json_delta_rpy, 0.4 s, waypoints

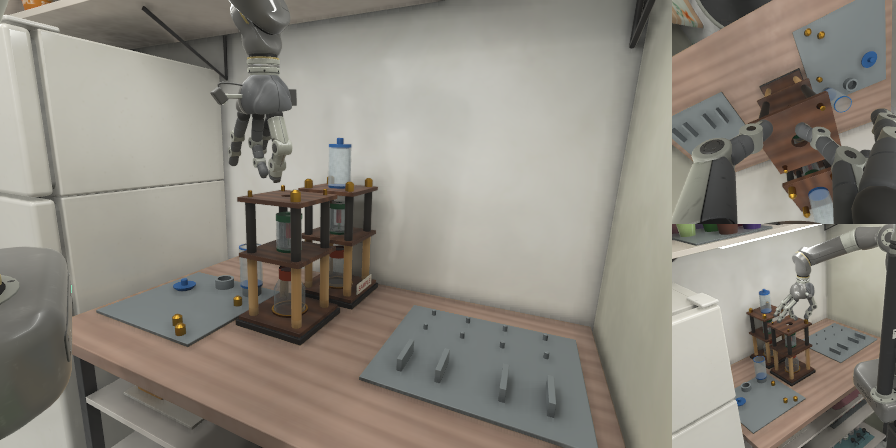R 507 278 364, 7 7 -100, -1 100 7, 30, tips 0 -28 175, 30 115 164, 0 26 178, -30 117 163. Base. Camera 187 -419 417, 56 80 -21, 82 -57 2

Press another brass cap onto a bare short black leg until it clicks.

{"arm": {"position": {"x": -19.5, "y": 112.1, "z": 7.3}, "rotation": {"roll": 0.0, "pitch": -8.8, "yaw": -1.8}, "grip": 0.21, "thumb": {"thumb_x": 0.0, "thumb_y": -1.0, "thumb_z": 0.2}, "index": {"index_x": 0.0, "index_y": 9.9, "index_z": -7.5}, "middle": {"middle_x": 0.0, "middle_y": 0.1, "middle_z": -0.1}, "ring": {"ring_x": 0.0, "ring_y": 7.1, "ring_z": -6.1}}}
